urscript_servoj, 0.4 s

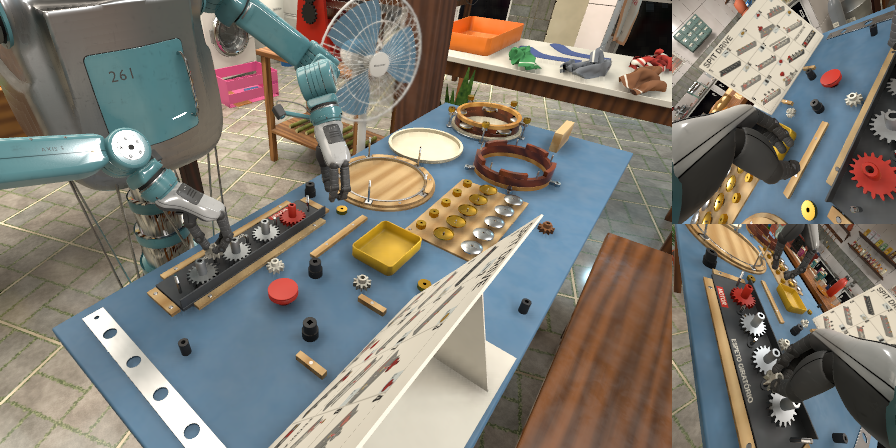R joints 74 41 -106 123 25 -56 67, 388 -80 58, 0 0 -100, 81 59 0, 6, tips 15 37 124, 25 58 125, 6 58 125. L joints 41 41 -48 112 37 -71 29, 486 160 103, 0 0 -100, -91 41 0, 21, tips 15 -29 124, 24 -65 125, 7 -65 125. Torso joints 356. Base. Camera 948 -388 560, -51 62 -60, 77 64 1
servoj([1.2918, 0.7167, -1.8469, 2.1401, 0.4281, -0.9699, 1.1737]) # right
rq_move(239) # right
set_thumb([0.015, 0.037, 0.124]) # right
set_index([0.025, 0.058, 0.125]) # right
set_middle([0.006, 0.058, 0.125]) # right
servoj([0.7203, 0.7109, -0.8448, 1.9616, 0.6377, -1.2305, 0.5146]) # left
rq_move(199) # left
set_thumb([0.015, -0.029, 0.124]) # left
set_index([0.024, -0.065, 0.125]) # left
set_middle([0.007, -0.065, 0.125]) # left
set_torso([0.356])
set_base([0.000, 0.000, 0.0000])

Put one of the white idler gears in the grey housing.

servoj([1.2760, 0.7104, -1.8512, 2.1224, 0.4130, -0.9541, 1.1680]) # right
rq_move(255) # right
set_thumb([0.015, 0.050, 0.119]) # right
set_index([0.023, 0.051, 0.122]) # right
set_middle([0.006, 0.051, 0.122]) # right
